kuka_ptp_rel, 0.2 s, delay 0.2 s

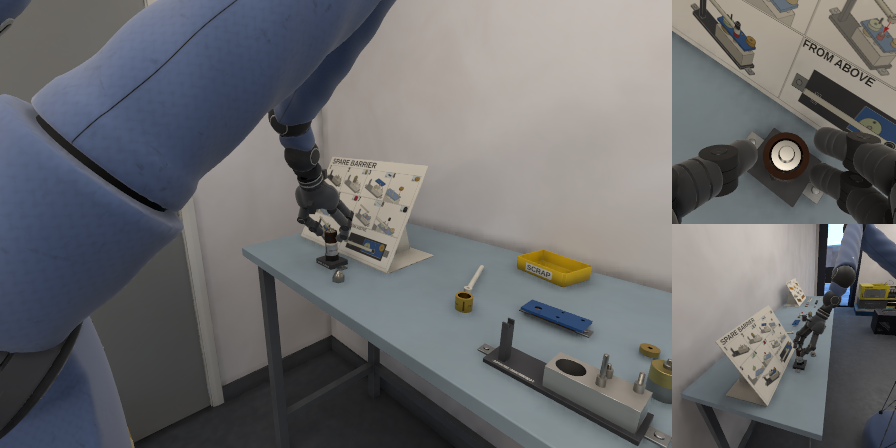R joints 133 12 -122 118 -44 -5 -103, 734 131 98, 48 25 -84, 47 -88 0, 41, tips 0 -32 176, 15 32 178, -15 32 177. Torso joints 534. Base. Camera 141 -574 389, 63 72 -28, 74 -67 -3

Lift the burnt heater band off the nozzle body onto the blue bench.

PTP_REL {A1 0.06, A2 0.02, A3 -0.10, A4 -0.03, A5 0.11, A6 0.05, A7 -0.05}
GRIP(38.1)
SET_thumb({thumb_x 0.0, thumb_y -1.2, thumb_z 0.7})
SET_index({index_x 0.0, index_y 1.6, index_z -0.2})
